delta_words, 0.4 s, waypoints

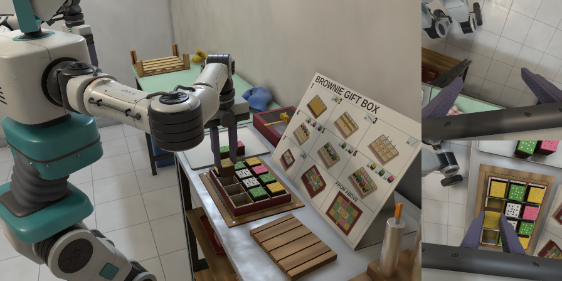R 0 518 861, 0 100 1, 95 0 32, 33. L -494 383 1351, 0 100 0, -72 0 69, 128. Base. Camera 620, -4 47 88, 100 8 0

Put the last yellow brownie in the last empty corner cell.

R right 31 down 12 near 72 tipaway 0 close 1 L right 0 tipaway 0
